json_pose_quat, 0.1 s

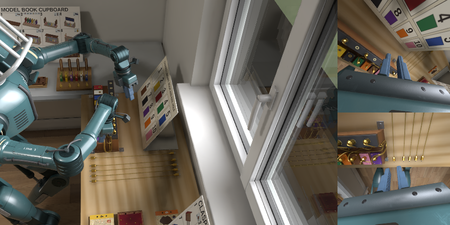R 407 9 146, -18 3 -98, 33 -94 -9, 17. L 509 208 207, 22 -12 -97, 66 -71 24, 17. Base. Camera 601 -1062 1349, 5 72 -69, 100 1 8
{"right": {"position": [0.407, 0.009, 0.146], "rotation": [0.032, -0.981, -0.172, 0.086], "gripper": 0.017}, "left": {"position": [0.509, 0.208, 0.207], "rotation": [0.099, 0.922, 0.367, 0.079], "gripper": 0.017}, "base": [0.000, 0.000, 0.000]}

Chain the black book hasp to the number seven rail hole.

{"right": {"position": [0.422, -0.060, 0.131], "rotation": [0.006, -0.969, -0.142, 0.201]}, "left": {"position": [0.539, 0.169, 0.208], "rotation": [0.057, 0.945, 0.273, 0.172]}}
